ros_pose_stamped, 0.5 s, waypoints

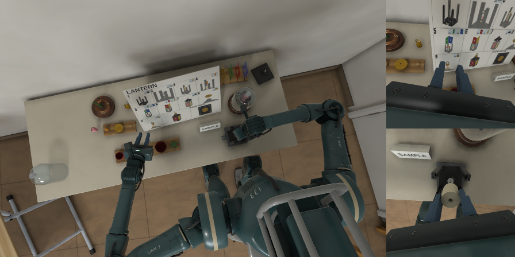R 335 -3 915, -2 1 -100, 33 -94 -1, 36. L 389 436 948, 74 -20 -64, -24 -97 2, 24. Base. Camera 278 237 1922, 11 -2 -99, -17 -99 0
right_pose: {position: {x: 0.3347, y: -0.0025, z: 0.9153}, orientation: {x: -0.986, y: -0.169, z: 0.010, w: 0.005}}
right_gripper: {position: 0.0355}
left_pose: {position: {x: 0.3889, y: 0.4363, z: 0.9479}, orientation: {x: 0.899, y: -0.106, z: 0.421, w: 0.060}}
left_gripper: {position: 0.0241}
base: {forward: 0.0000, left: 0.0000, turn_left: 0.000}

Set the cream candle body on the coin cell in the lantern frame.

right_pose: {position: {x: 0.3327, y: -0.0023, z: 0.8740}, orientation: {x: -0.984, y: -0.180, z: 0.004, w: 0.001}}
right_gripper: {position: 0.0327}
left_pose: {position: {x: 0.3889, y: 0.4360, z: 0.9478}, orientation: {x: 0.899, y: -0.106, z: 0.421, w: 0.061}}
base: {forward: -0.0001, left: 0.0002, turn_left: 0.000}
